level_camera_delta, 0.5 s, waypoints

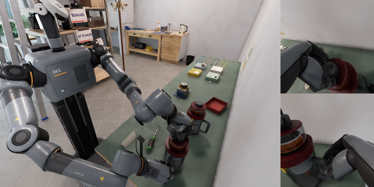R 114 578 290, 42 73 54, 79 0 -61, 9, tips 17 33 123, 25 59 124, 6 60 124, -14 43 56. L 168 458 359, 0 100 0, -96 0 -29, 36, tips 17 -22 123, 26 -75 125, 6 -73 124, -13 -40 64. Camera 686, 0 56 83, 100 0 0

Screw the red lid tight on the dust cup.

R501500501500500500491t504530487i499484494m500489496r500500500 L501503501500615501485t503470491i498519496m500515496r500500495
